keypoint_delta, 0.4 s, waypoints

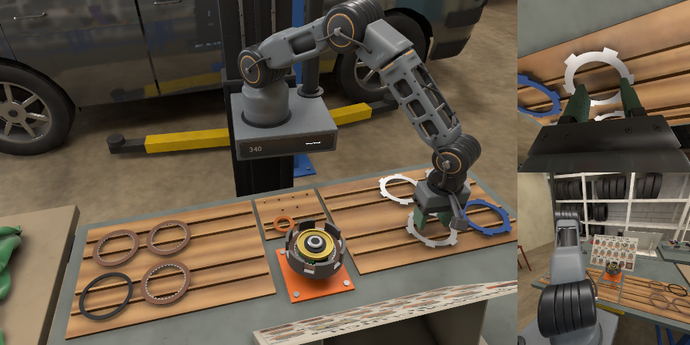R 376 629 560, 0 100 0, -99 0 -11, 49. Base. Camera 673, -3 64 77, 100 5 0

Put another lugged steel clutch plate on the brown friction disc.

R508505503502500499502501500 B500500500
